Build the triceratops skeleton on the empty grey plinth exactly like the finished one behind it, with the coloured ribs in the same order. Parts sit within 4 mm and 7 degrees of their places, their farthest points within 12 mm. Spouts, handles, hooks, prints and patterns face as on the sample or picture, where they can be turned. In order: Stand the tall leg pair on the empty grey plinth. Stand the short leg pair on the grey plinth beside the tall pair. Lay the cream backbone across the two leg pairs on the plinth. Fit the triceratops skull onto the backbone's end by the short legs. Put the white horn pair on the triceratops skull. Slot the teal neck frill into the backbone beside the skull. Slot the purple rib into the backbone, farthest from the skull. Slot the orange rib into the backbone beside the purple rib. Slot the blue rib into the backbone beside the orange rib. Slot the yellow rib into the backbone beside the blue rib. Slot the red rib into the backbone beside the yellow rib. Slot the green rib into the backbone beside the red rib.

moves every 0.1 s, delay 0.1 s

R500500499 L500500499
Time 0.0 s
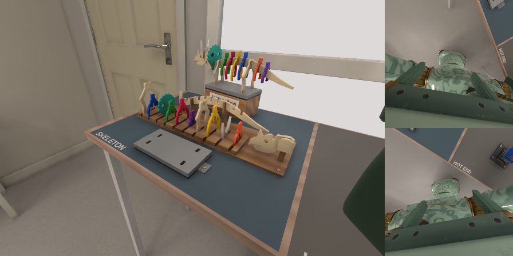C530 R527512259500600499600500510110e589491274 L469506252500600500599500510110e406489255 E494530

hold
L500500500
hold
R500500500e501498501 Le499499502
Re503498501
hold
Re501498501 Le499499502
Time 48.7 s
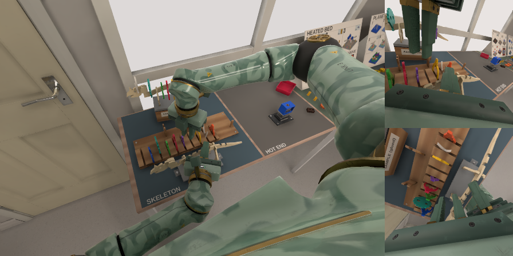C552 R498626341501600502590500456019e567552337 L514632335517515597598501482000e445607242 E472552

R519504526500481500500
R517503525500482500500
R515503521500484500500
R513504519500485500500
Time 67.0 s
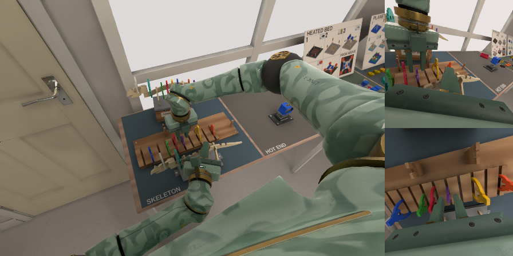C552 R491650354501600500591499541008e552560337 L514632335518515597598501482000e445607242 E472552

R500500500
R500499500
R500492500
R502482500
R509469498e517483504
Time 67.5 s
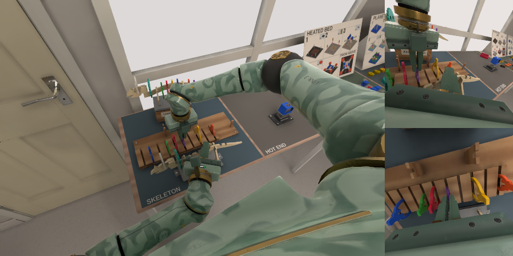C552 R491649353501600500591499541005e553559337 L514632335518515597598501482000e445607242 E472552

R518460494e528479503
R529458491
R537463488
R539472488
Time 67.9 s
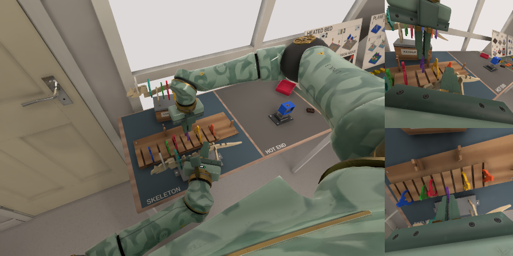C552 R498634352501600501591499541005e564551338 L514632335518515597598501482000e445607242 E472552

R536479489
R529485491
R526488492
R532489490
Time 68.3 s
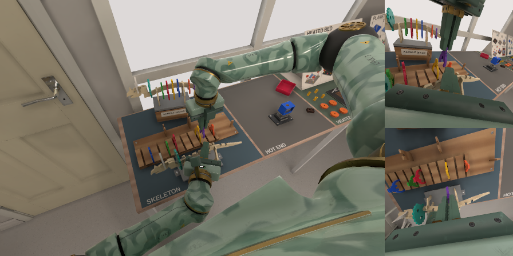C552 R512624347501600501591499540005e579545335 L514632335518515597598501482000e445607242 E472552

R542491487
R544504487500501500500
R538518488
R523524493
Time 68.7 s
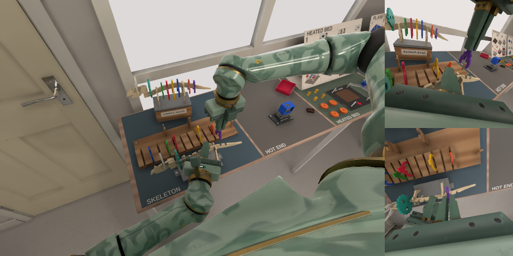C552 R527621342501600501592499540005e594543328 L514632336517515597598501482000e445607242 E472552

R509521498
R501512500
hold
R500500500
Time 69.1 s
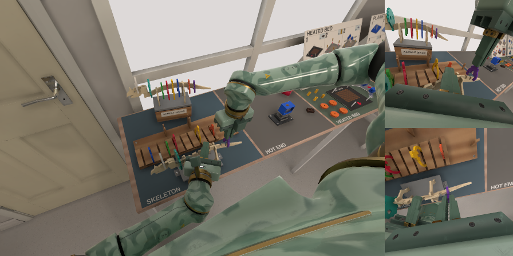C552 R533630340501600500592499540005e598545325 L514632335518515597598501482000e445607242 E472552

hold
hold
R500502501499500499500
R500505501499500498500 L500508499
R500507501
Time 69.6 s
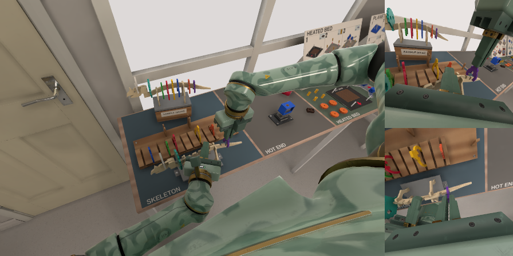C552 R533630340501600500592499540005e597545326 L514632335517515597598501482000e445607242 E472552

R500508501
R501509501
R501508500
R500505500
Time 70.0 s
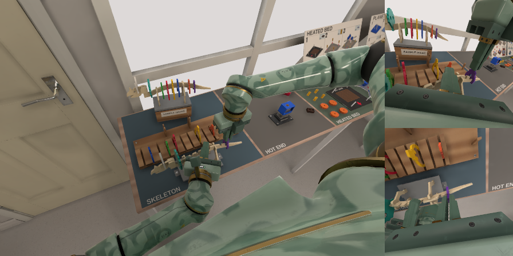C552 R533633340503600500592497540005e596547326 L514632335518515597598501482000e445607242 E472552

hold
hold
hold
R501503501
R501505501
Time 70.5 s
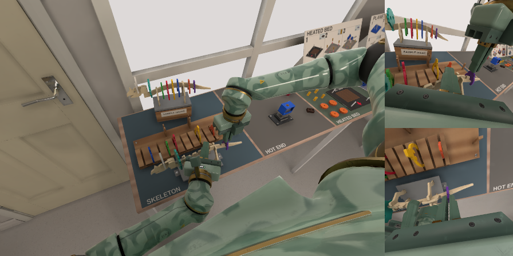C552 R533634340503600500592498540005e595547327 L514632335518515597598501482000e445607242 E472552

R501508500
R500509500
R501510501
R501509501
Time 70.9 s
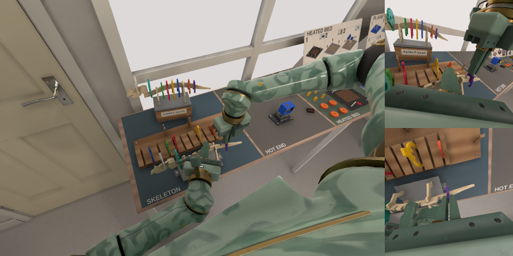C552 R533637340503600500592498540005e595548327 L514632336518515597598501482000e445607242 E472552

R501506500
hold
hold
R501503501
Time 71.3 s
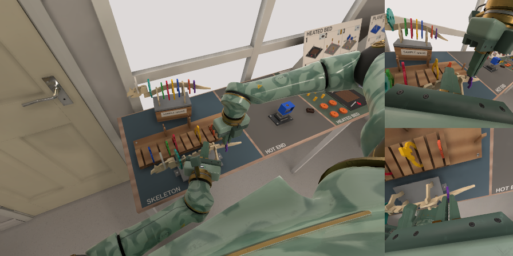C552 R533638340502600500592498540005e595549327 L514632336518515597598501482000e446607243 E472552

R500501501499500500510
R500501501500500500509
R500501501
hold
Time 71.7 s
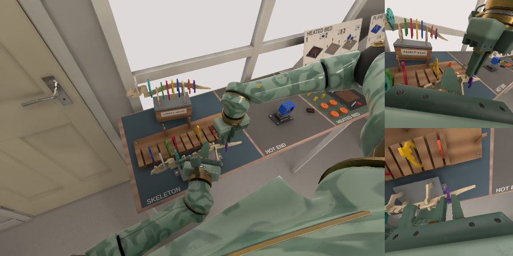C552 R533638340503600500592498540014e594549327 L514632335518515597598501482000e445607242 E472552

R500498501
R500493501
R499488504
R494487518
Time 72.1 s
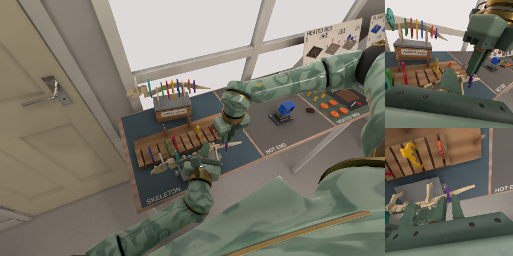C552 R533636341503600500592498540014e595549327 L514632335518515597598501482000e445607242 E472552

R489491532499500500510
R488496533
R490500528500500501500
R491503525
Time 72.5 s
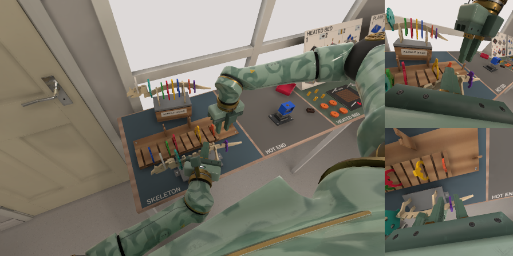C552 R529633352503600499592498540024e590547330 L514632335518515597598501482000e446607242 E472552

R491506526
R489513530
R489519532
R493520523
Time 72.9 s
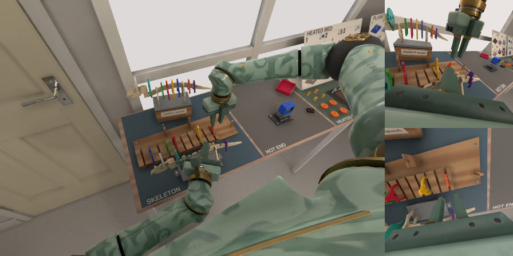C552 R525637363502600499592499540024e583549333 L514632335518515597598501482000e445607242 E472552

R497517510501500501500
R500510502
R501504500
hold
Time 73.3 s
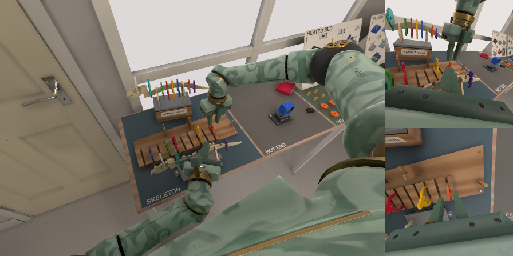C552 R524643367501600500592499540024e577553334 L514632335518515597598501482000e445607242 E472552

hold
R500505501
R500510501
R500513500
R500512500
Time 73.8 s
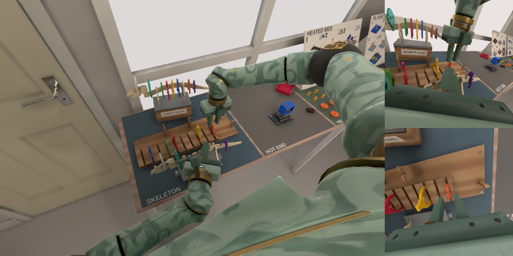C552 R524645367501600500592499540024e577554334 L514632335518515597598501482000e445607242 E472552

R500508500
hold
hold
R501500500500500500476
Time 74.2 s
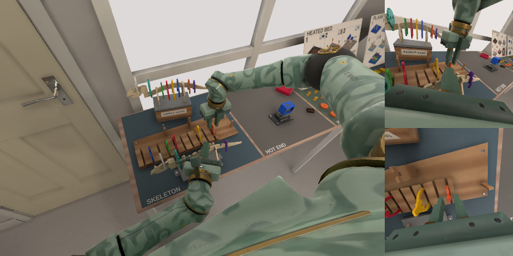C552 R523648367501600500592499540024e576556334 L514632335518515597598501482000e445607242 E472552

hold
hold
R500500501
hold
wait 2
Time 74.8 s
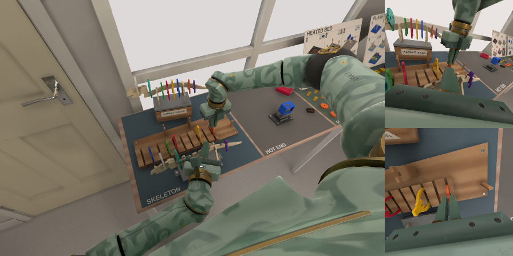C552 R524648367501600500592499540005e576556334 L514632335518515597598501482000e445607242 E472552

hold
R500499500
R500492500
R501483499
R502470490
R503461479
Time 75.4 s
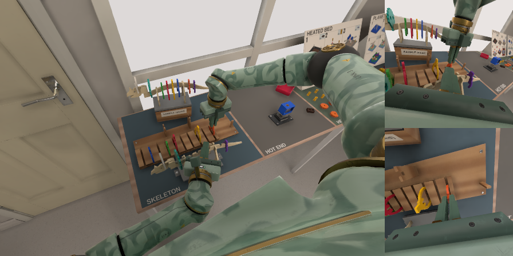C552 R524645367501600500592499540005e577554334 L514632335518515597598501482000e445607242 E472552

R505458470
R506461464
R506465463499500499500
R506471466
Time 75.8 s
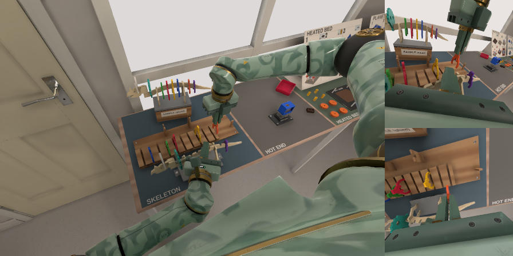C552 R525628356501600501592499540005e587546331 L514632336518515597598501482000e445607242 E472552

R505479473
R504488478
R503503479
R504517479
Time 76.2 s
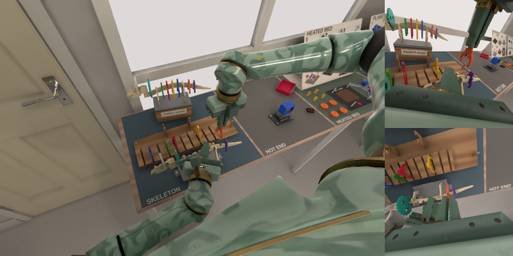C552 R527619344501600500592499540005e593542328 L514632336518515597598501482000e445607242 E472552

R503523486
R501521495
R500513499
hold
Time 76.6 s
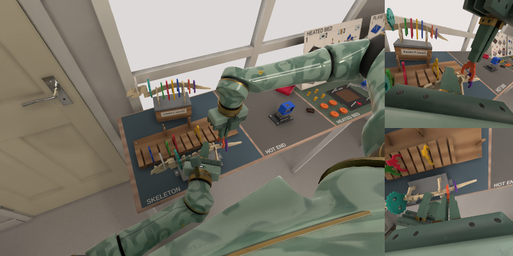C552 R527626338502600500592499540005e594545328 L514632335518515597598501482000e445607242 E472552

hold
hold
R500502501
R500504501
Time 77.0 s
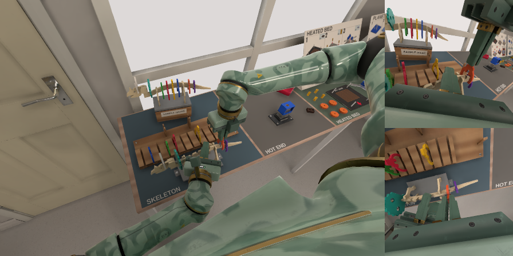C552 R527628338501600500592499540005e594546328 L514632335518515597598501482000e445607242 E472552

R500506501
R501508501
R501509500
R501510500
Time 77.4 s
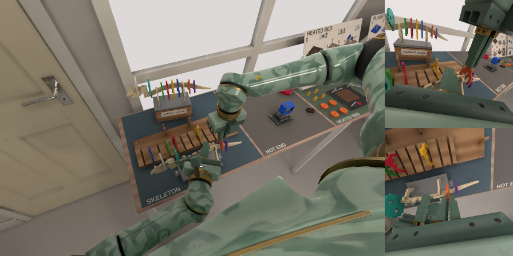C552 R527630338501600500592499540005e593547328 L514632335518515597598501482000e445607242 E472552

R500511501
R500512501
R500512501
R501511501
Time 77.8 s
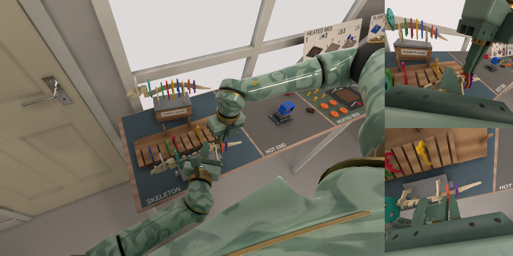C552 R528634338502600500592499540005e592548329 L514632336518515597598501482000e445607242 E472552

R501507501
hold
R501505501
hold
hold
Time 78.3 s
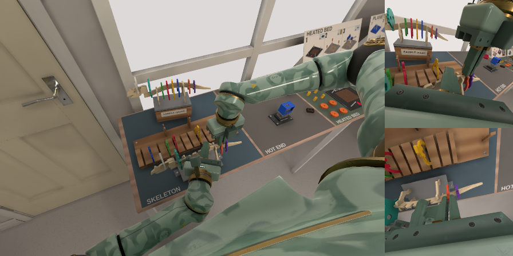C552 R527636338501600500592499540005e591549329 L514632336518515597598501482000e446607243 E472552

R501503501
R501500501500500500510
R501500501500500500509
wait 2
R500498501
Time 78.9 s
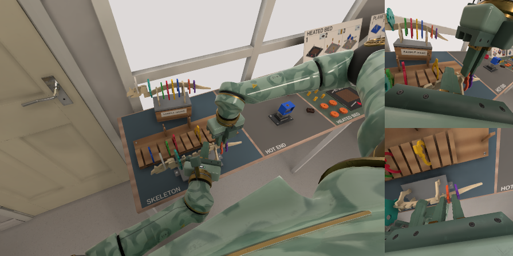C552 R528636338501600500592499540015e592549329 L514632335518515597598501482000e445607242 E472552

R500491501
R497484501e499490502
R483477500
R467475499500500500510
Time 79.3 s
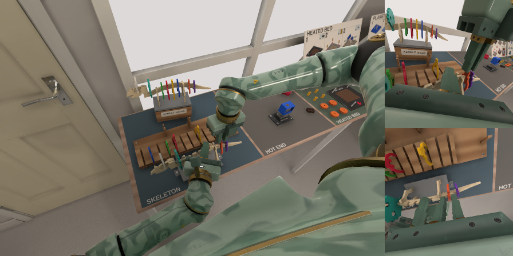C552 R526631338501600500592499540014e592547329 L514632335517515597598501482000e445607242 E472552

R454482499
R448493499
R447501499
R450505499
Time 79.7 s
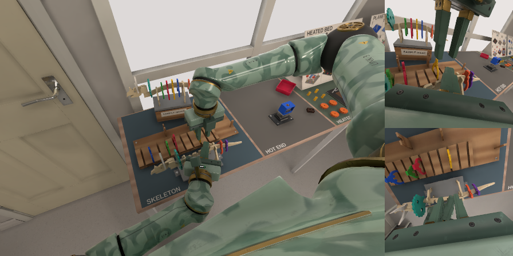C552 R507625338502600500592498540024e578545335 L514632335517515597598501482000e445607242 E472552

R461505499
R471505499
R471506500
R464508500
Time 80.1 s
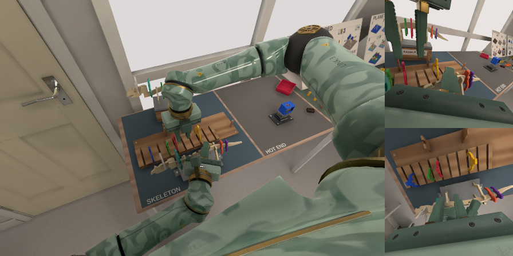C552 R492627337502600500592498540024e561548339 L514632335517515597598501482000e445607242 E472552

R454510499
R449512499
R448514499
R452516499
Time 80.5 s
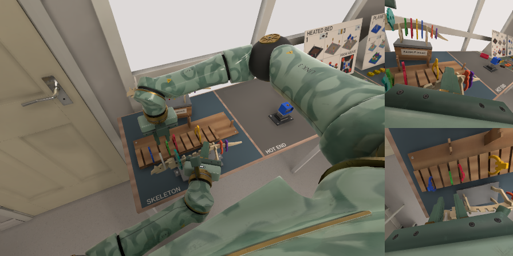C552 R472632337502600500592498540024e543552338 L514632335518515597598501482000e445607242 E472552

R467517499
R484515500
R496510501
hold
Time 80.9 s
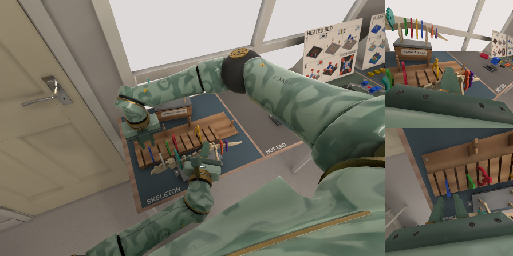C552 R460638336502600500592498540024e528557333 L514632335518515597598501482000e446607242 E472552

hold
hold
R500506501 L500501500
R500513501 L500493497
R500516501 L499486487
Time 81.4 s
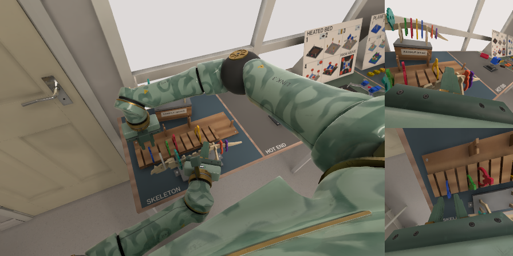C552 R460639336501600501592499540024e527558333 L514632335518516597598501482000e445607242 E472552

R500514500500500501476 L496483475
R500508499 L489486466499501500500e476506482
R500502499 L483488464497504501500
R501494500 L474489466494508502500
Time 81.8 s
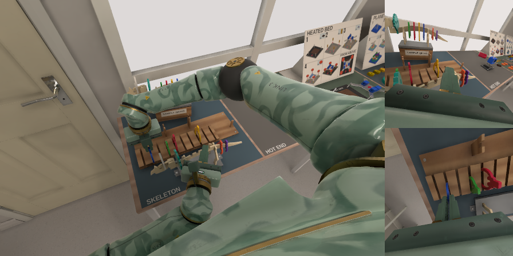C552 R460644336500600500592500540005e527561332 L512626326518518597598501481000e439609237 E472552

R501483500 L466488467491512503500e439488490
R502467500 L470489474492511503500e444481499
R504458499500500499500 L484494486496506502500
R504469499
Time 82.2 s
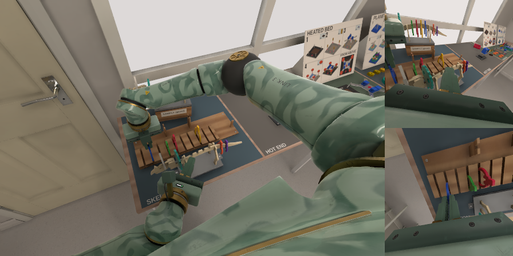C552 R461638336500600501592500540005e529557333 L500622313530529591595501468000e418605232 E472552

R503487500
hold
hold
hold
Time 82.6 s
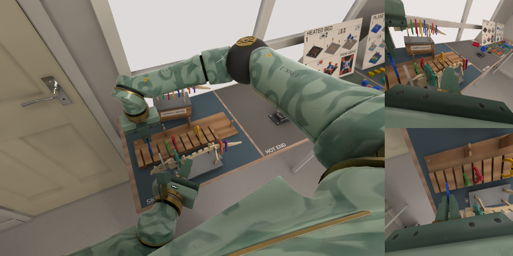C552 R461630336501600500592499540005e530552335 L499621312531530590594502467000e415604232 E472552

hold
R500500499
R500500498
hold
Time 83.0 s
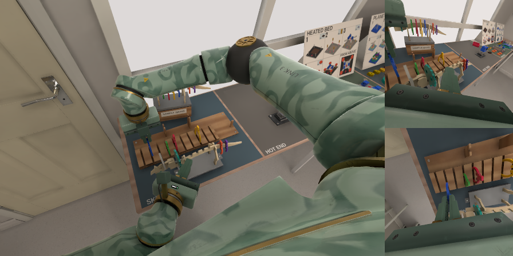C552 R461630336501600500592499540005e530552335 L499621312531530590594502467000e415604232 E472552

hold
hold
R501492500e503499501 L493497497499502501500
R502482500 L484495493497504501500
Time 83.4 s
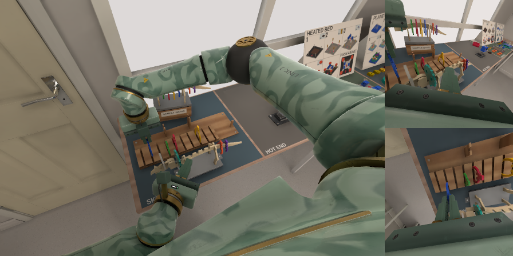C552 R461630336501600500592499540005e530552335 L499621312532530590594502466000e415604232 E472552

R509469499 L473492487495507502500
R518461498 L465490484494509503540e451468497
R532462498 L461488482493511503540
R543469498500500499500 L462488483492510503540
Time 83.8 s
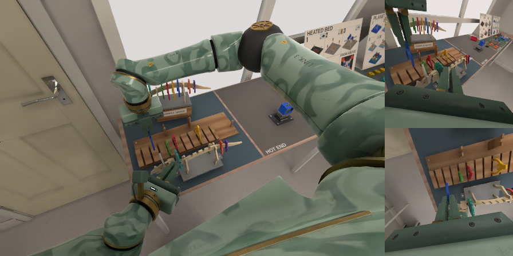C552 R466617336500600501592499540005e535545337 L487618307539537584590502457021e402596231 E472552

R549480497 L470490486494508502514
R548488497 L479493490496506502500
R538495498 L489497494
R529499498 L496499498499501500500
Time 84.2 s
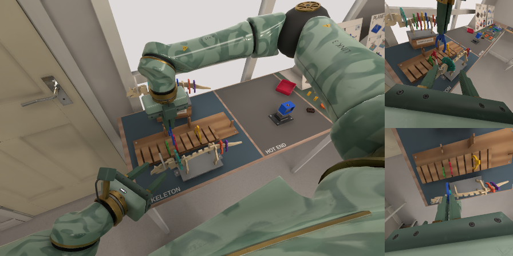C552 R485609335501600501592499540005e553539339 L475615302547545576585501447050e385581227 E472552

R531501498
R539503498
R548509498
R550516497
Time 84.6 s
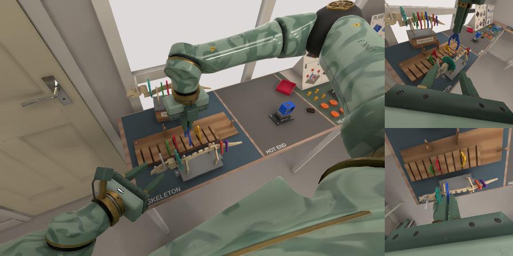C552 R499610334501600501592499540005e567538338 L475615301547545576585500447050e385580227 E472552

R542528497500500499500
R530536498
R516533499
R506523500
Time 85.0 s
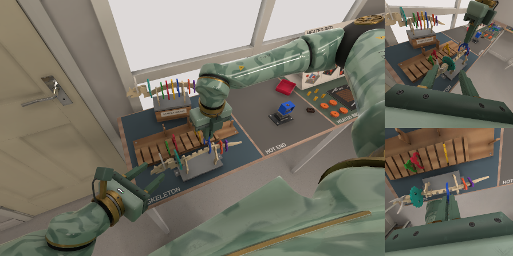C552 R515622333502600500592498540005e582542334 L474615301547545576585501447050e384580227 E472552

R501512500
hold
hold
hold
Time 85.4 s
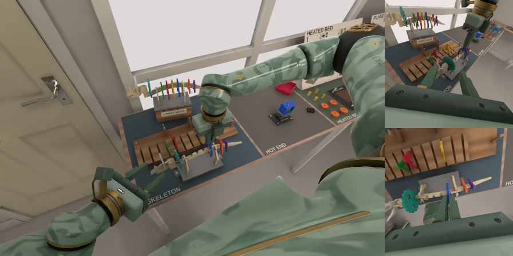C552 R516626333502600501592498540005e583545333 L475615301547545576585501447050e384580227 E472552

hold
R500502500
R500505500
R500507500
R500509500
R500511499
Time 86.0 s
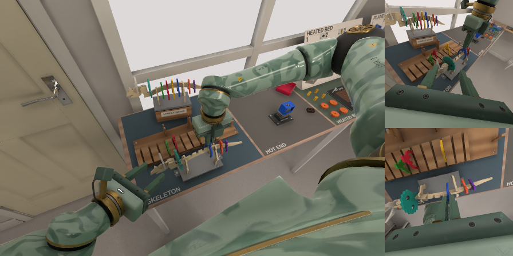C552 R516628333502600501592498540005e582546333 L475615301547545576585501447050e384580227 E472552

R501512499
R501513500
R500512500
R500508500
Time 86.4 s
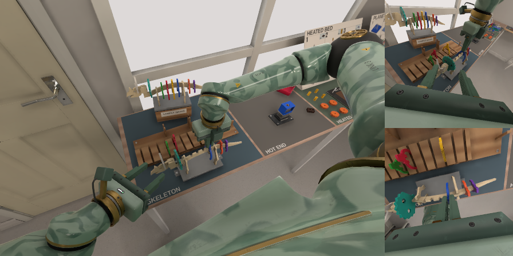C552 R516633333502600501591498540005e581548333 L475615301547545576585501447050e384580227 E472552

hold
hold
hold
R500502500
R500500500500500501510
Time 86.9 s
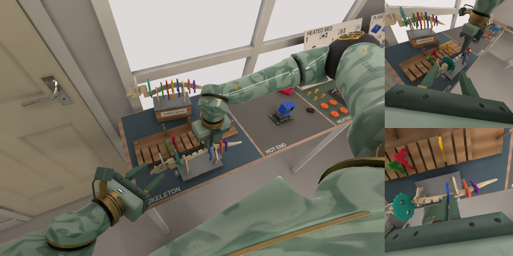C552 R516634333502600501592498540005e581549334 L475615301547545576585501447050e384580227 E472552

R500499500500500501509
hold
hold
R500498500
